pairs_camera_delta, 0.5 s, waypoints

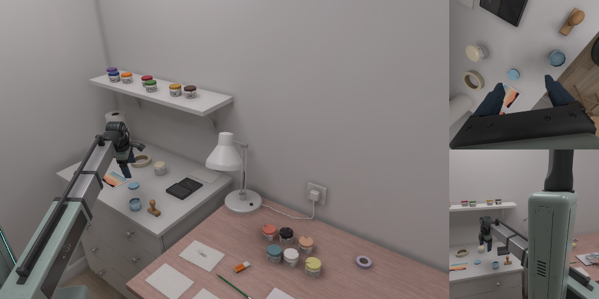R -418 81 1562, 7 73 68, 0 68 -74, 83. Camera 973, -5 -87 -48

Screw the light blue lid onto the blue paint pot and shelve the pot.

position x=-32 y=+30 z=+110 rotation rx=-15.2 ry=-26.1 rz=-16.9 grip=-3
